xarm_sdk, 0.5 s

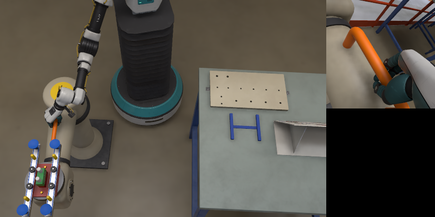R 510 -590 785, -1 1 -100, 34 -94 -1, 0, tips 18 44 121, 23 58 123, 5 44 120, -10 42 62, -21 39 56. Base. Camera 1438 -247 2524, -46 12 -88, 22 98 2
arm.set_servo_cartesian([510.1, -589.5, 784.6, -179.6, 0.2, 19.9])
arm.set_gripper_position(0)
arm.move_thumb(18.1, 44.0, 121.3)
arm.move_index(22.6, 57.9, 123.5)
arm.move_middle(5.4, 44.2, 120.2)
arm.move_ring(-10.1, 41.5, 61.6)
arm.move_little(-20.9, 39.3, 56.4)
base.move(0.0, 0.0, 0.0)

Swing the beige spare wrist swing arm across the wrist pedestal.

arm.set_servo_cartesian([511.3, -590.5, 786.2, -179.7, 0.1, 20.0])
arm.move_thumb(18.1, 69.5, 107.8)
arm.move_index(21.0, 43.3, 118.0)
arm.move_middle(4.8, 39.1, 116.1)
arm.move_ring(-10.1, 42.8, 57.6)
arm.move_little(-20.9, 39.9, 52.5)
base.move(0.0, -0.1, 0.0)
